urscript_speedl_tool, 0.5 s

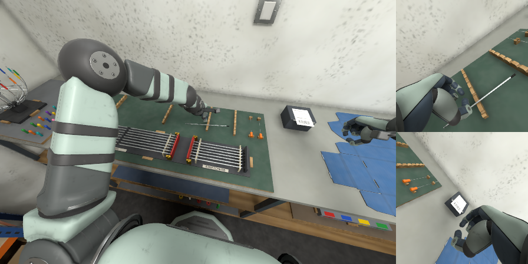R 480 352 248, 0 100 1, 22 0 98, 3, tips 15 28 91, 15 50 91, 5 36 62, -8 34 55. L 41 480 460, 24 97 -5, -7 -3 -100, 2, tips 14 -29 91, 15 -51 92, 6 -37 62, -8 -34 55. Base. Head 12 52. Camera 557, 0 79 62, 100 0 0

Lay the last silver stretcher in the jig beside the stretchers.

speedl(in_tool([0.000, 0.000, 0.000, 0.00, 0.00, 0.00]), a=5) # right
rq_move(248) # right
set_thumb([0.000, 0.000, 0.000]) # right
set_index([0.000, 0.000, 0.000]) # right
set_middle([0.000, 0.000, 0.000]) # right
set_ring([0.000, 0.000, 0.000]) # right
speedl(in_tool([-0.009, -0.004, 0.023, 0.00, 0.00, 0.00]), a=5) # left
rq_move(248) # left
set_thumb([0.000, 0.000, 0.000]) # left
set_index([0.000, 0.000, 0.000]) # left
set_middle([0.000, 0.000, 0.000]) # left
set_ring([0.000, 0.000, 0.000]) # left
set_base([0.000, 0.000, 0.000])
set_head([0.00, 0.00])
